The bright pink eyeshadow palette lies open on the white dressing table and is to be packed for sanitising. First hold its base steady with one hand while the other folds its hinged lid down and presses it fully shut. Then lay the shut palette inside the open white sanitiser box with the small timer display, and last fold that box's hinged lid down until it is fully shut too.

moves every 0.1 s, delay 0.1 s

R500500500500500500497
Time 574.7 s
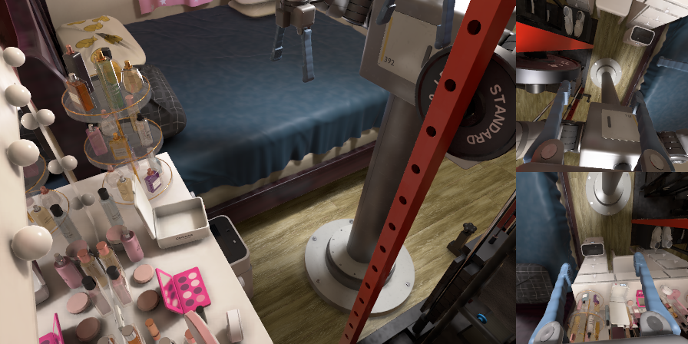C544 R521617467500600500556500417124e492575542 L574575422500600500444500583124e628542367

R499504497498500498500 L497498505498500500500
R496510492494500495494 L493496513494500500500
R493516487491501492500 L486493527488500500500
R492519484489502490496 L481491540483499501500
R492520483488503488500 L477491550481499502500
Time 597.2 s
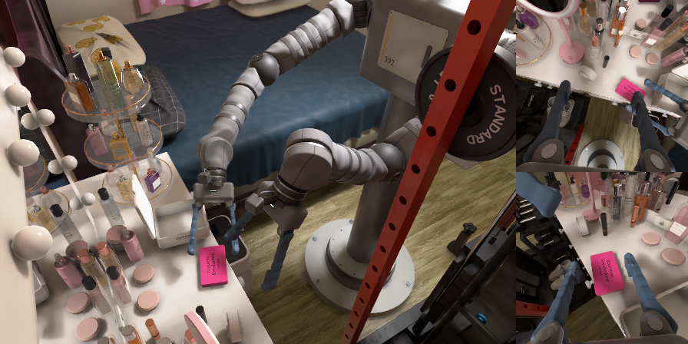C544 R470687371504557418400498494091e503630498 L493661349456585470444500583124e576651412

R498498505512498499500
hold
R500500501502500500500
hold
hold
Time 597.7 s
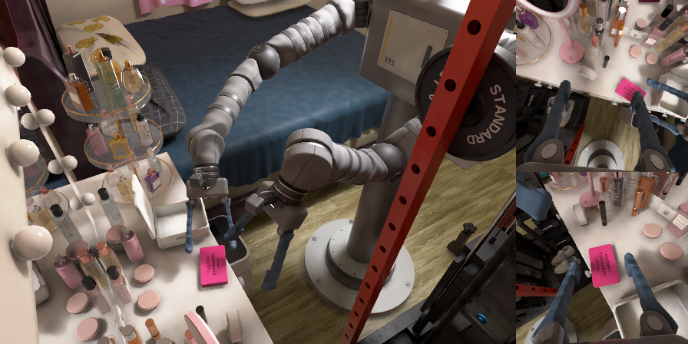C544 R470686373506567426400500492091e503625494 L493661349456585470444500583124e576651412

R501506492500499500500
R501512486
R502520484
R501523488500499500500
R501522494 L500500500
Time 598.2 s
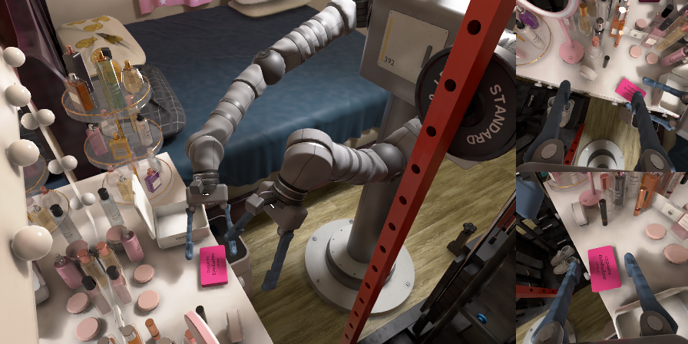C544 R470691369507567426400500491091e510627484 L493661348456585470444500583124e576651412

R501517497
hold
R499504500
hold
R500501500500500500468
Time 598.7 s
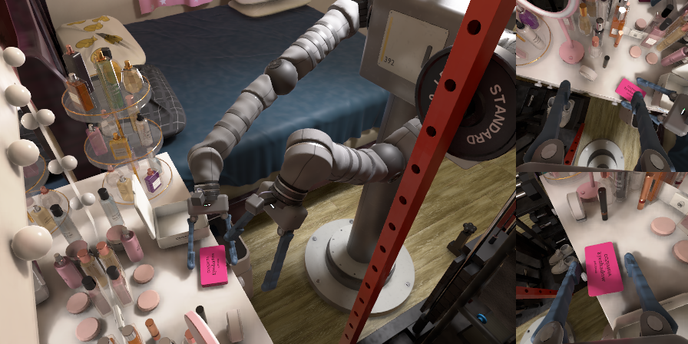C544 R470696368508567426401500490091e515629478 L493661348456585470444500583124e576651412

hold
hold
hold
hold
hold
hold
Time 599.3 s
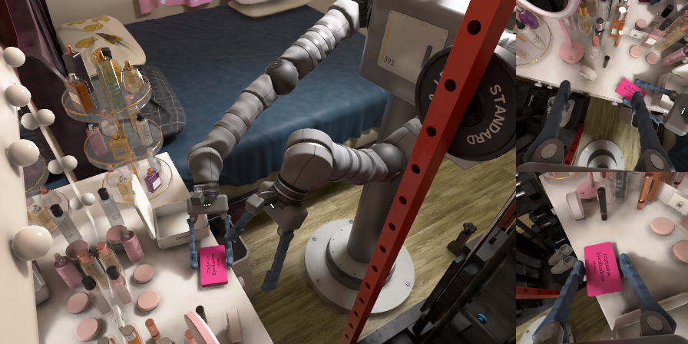C544 R470696368508567426401500490064e516629478 L493661348456585470444500583124e576651412

hold
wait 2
R502492500
R503482501
R504466502500501500500
R506457505500502500500
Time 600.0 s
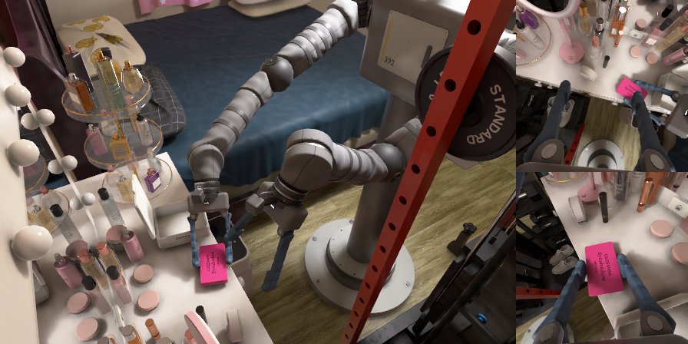C544 R471691368507567426400500491064e510627485 L493661348456585470444500583124e576651412

R503460509500507500500
R499470513500513500500
R496483515500518499500
R494492516500520499500
R493497516500521499500
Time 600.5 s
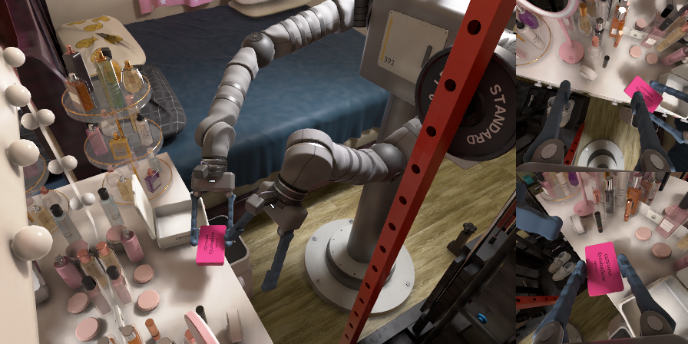C544 R470679374492567427401499510064e498615499 L493661348456585470444500583124e576651412

R492499517500521499500
R492499516500522499500
R492499516500522499500
R491499516500522500500
R490498517499522500500
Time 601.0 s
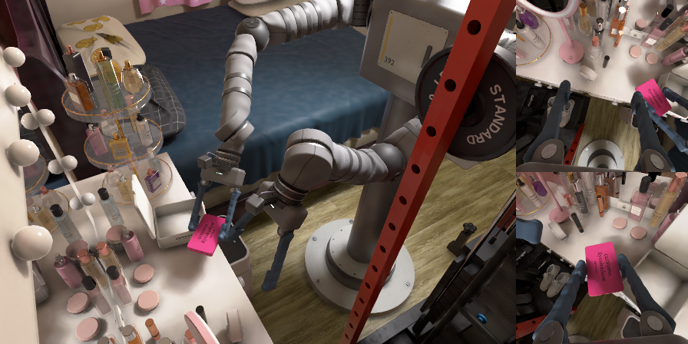C544 R466679381469568433409500542064e495609504 L493661348456585470444500583124e576651412

R489498517499522500500
R488499516500522500500
R486500516500522501500
R484500517500522501500
R481501518500522500500e504496490
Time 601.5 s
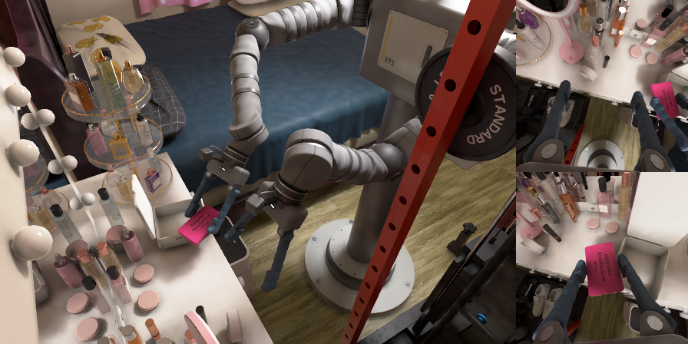C544 R461679388449567446428500569064e495609503 L493661348456585470444500583124e576651412

R478502519500522500500e505491486
R477503519500522500500e506487482
R477503518501522500500e508486480
R478502518501521500500e509487480
R480501516500519500500e508491482
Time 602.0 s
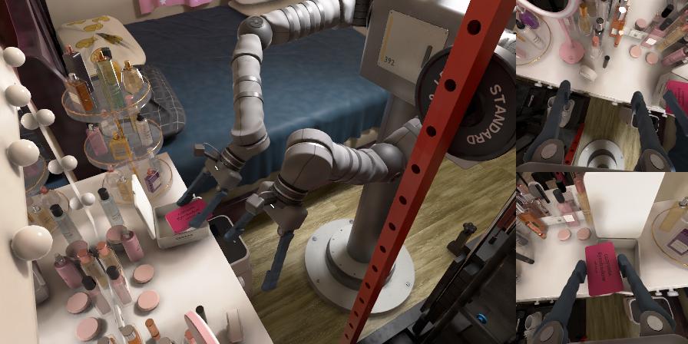C544 R451680397434567466455500589064e498605496 L493661348456585470444500583124e576651412

R485501513500515500500e507494485
R488501510500511500500e506496488
hold
R497500503500503500500
hold
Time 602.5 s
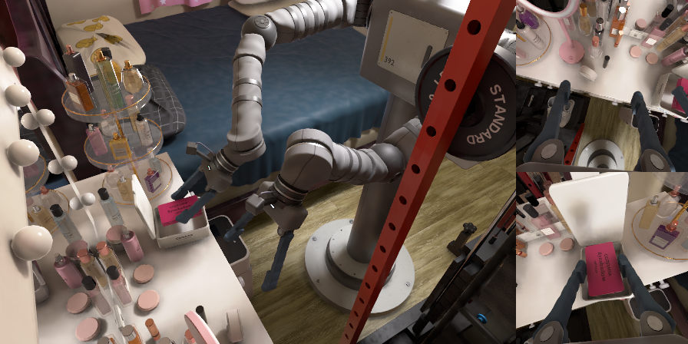C544 R446680401430567477469500595064e500603492 L493661348456585470444500583124e576651412

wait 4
R501499501
hold
hold
hold
R497506499
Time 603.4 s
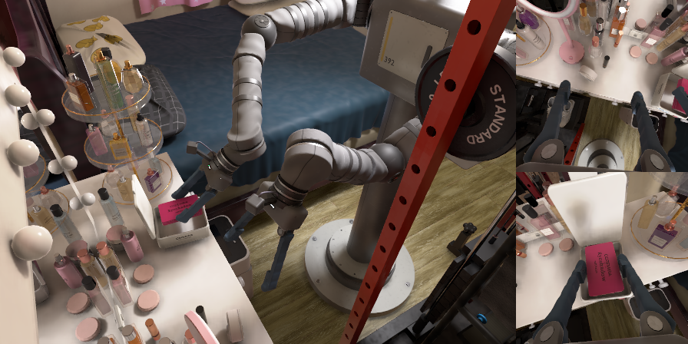C544 R446680401430567477469500595064e500602492 L493661348456585470444500583124e576651412

R494514498
R494524498
R495529498500499501500
R497530499
R499527499
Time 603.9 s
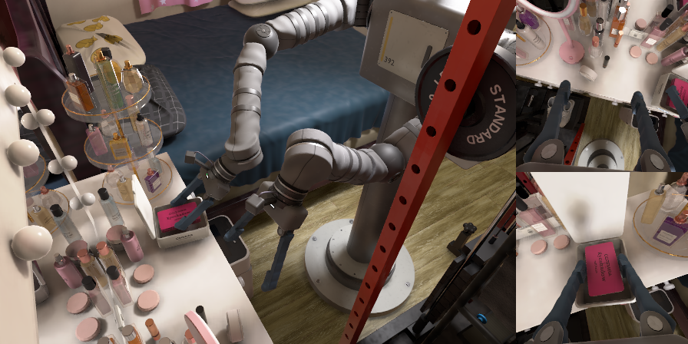C544 R444690400429567477469500595064e502610490 L493661348456585470444500583124e576651412

R500520500
R501514500500500500510
R500507500500500500507
hold
hold
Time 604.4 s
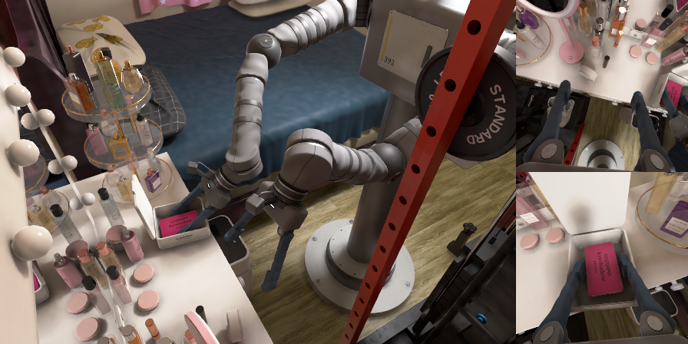C544 R444695400429567477469500595074e503614489 L493661348456585470444500583124e576651412

hold
hold
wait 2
R501494501
R503484502500500500497
R505469502
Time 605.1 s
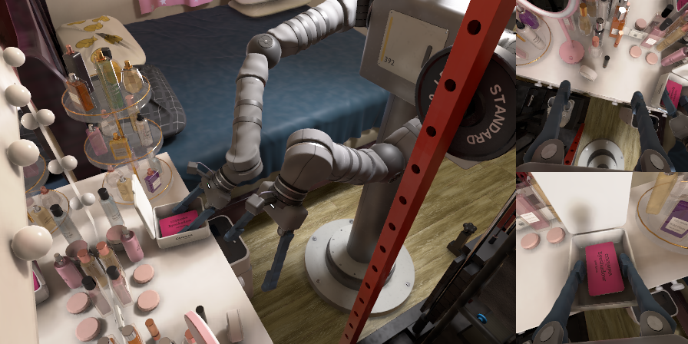C544 R444694400429567477469500595068e503613489 L493661348456585470444500583124e576651412

R506458503500500500485
R500449502500498499500
R492444501501496499480
R485441499501494499500e492463515
R482441498501493499477e494465515
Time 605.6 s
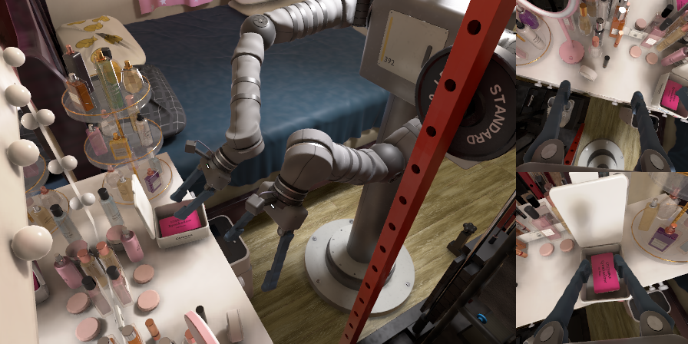C544 R444674401430567475466500594034e498598495 L493661348456585470444500583124e576651412

R481441498500493499500e495468515
R480443497500493499482
R474448494500493499500
R468456489500494499500
R461472484500496500500
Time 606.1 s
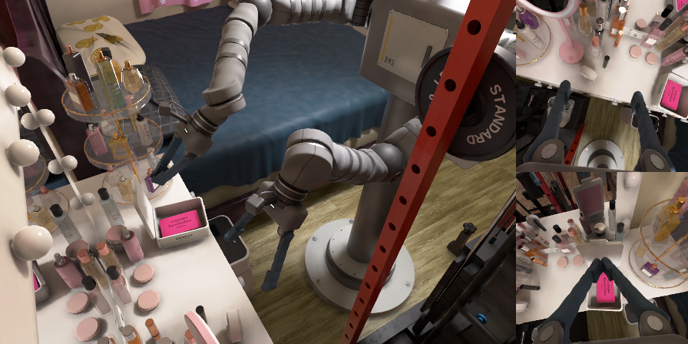C544 R434649399434568468456500590000e497587499 L493661348456585470444500583124e576651412

R459487480
R464498482
R472501486
R484502492
hold
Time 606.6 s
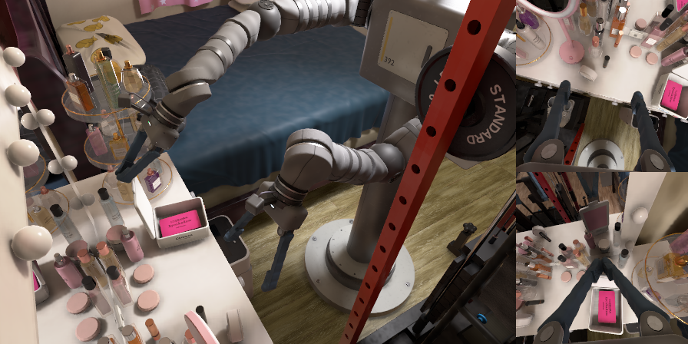C544 R419644392436569466454500589000e505594485 L493661348456585470444500583124e576651412

hold
hold
hold
R499509500
R499518500500500499500
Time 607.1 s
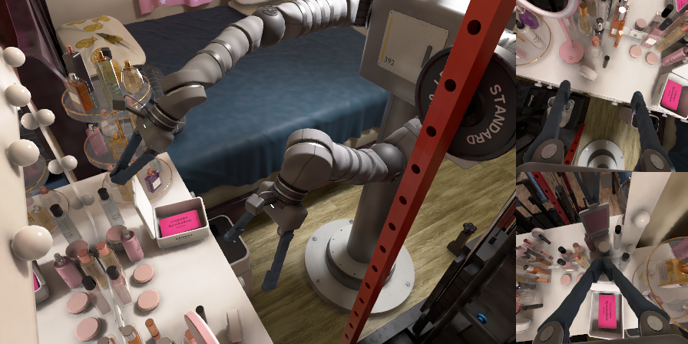C544 R418644391435568466454500589000e505595484 L493661348456585470444500583124e576651412

R499525500
R500523499501500498500
R507515502
R517507505501500498500
R529502510501500498500
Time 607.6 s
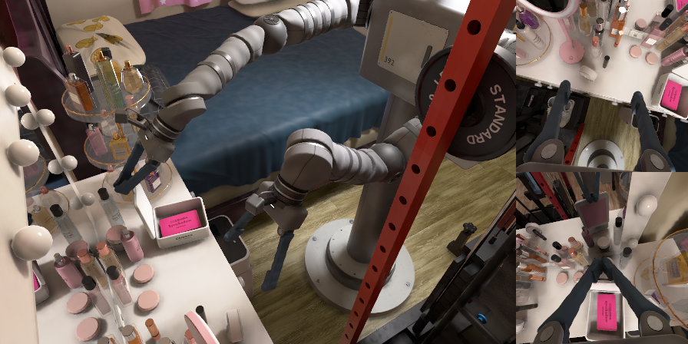C544 R419653391436570467454500589000e504598485 L493661348456585470444500583124e576651412

R540504513502500497500
R546508515502500496500
R548513516502500495500
R546520515502500495500
R544526514503500495500
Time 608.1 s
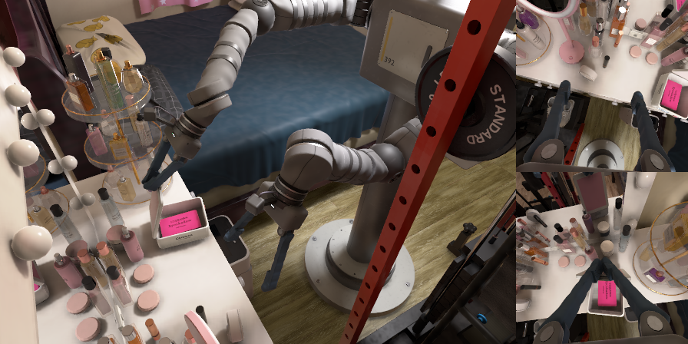C544 R437656397440573468454500589000e497591498 L493661348456585470444500583124e576651412

R539532512503500495500
R535538510503500495500
R528543509503500495500
R522546507503500495500e500517497
R514543505502500496500
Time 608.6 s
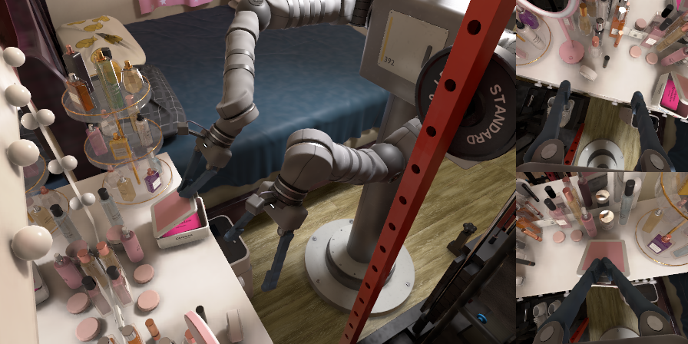C544 R453672402445578471454500589000e496595500 L493661348456585470444500583124e576651412

R509537502501500497500
R505528501501500498500
R502521500
R501519500
R501523501
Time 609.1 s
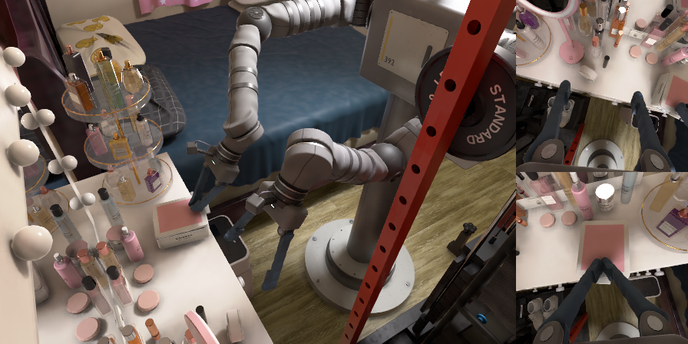C544 R456684403447580473454500589000e497601499 L493661349456585470444500583124e576651412

R501526501
R501530501
R501531501
L498502499
R498502499500500500500
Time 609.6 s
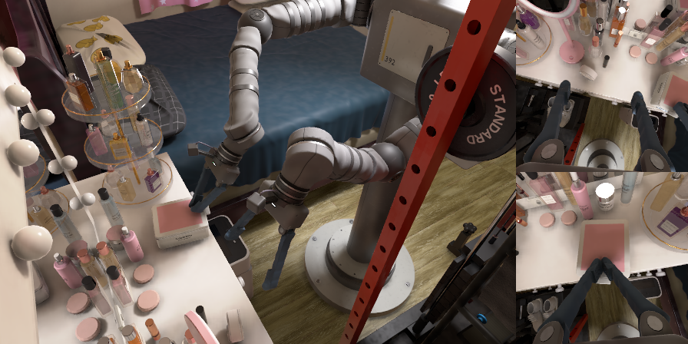C544 R456684403447580472454500589000e497602498 L493661349456585470444500583124e576651412

hold
hold
R499502499
L500500500
R500498500
R500490500
